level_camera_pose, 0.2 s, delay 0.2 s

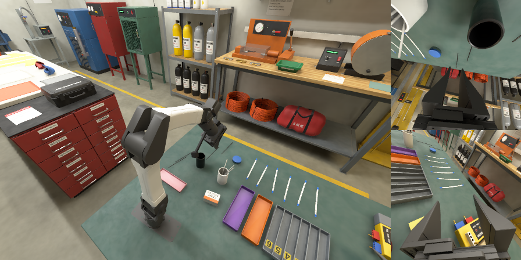R 549 542 145, -28 30 91, 73 -56 40, 75. L 89 552 541, 46 84 29, -66 11 74, 24. Camera 656, 0 64 77, 100 0 0
R637635286472530591573444540075 L522638385546584529434511574024

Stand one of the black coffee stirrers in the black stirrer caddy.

L519644390526593527425502566024
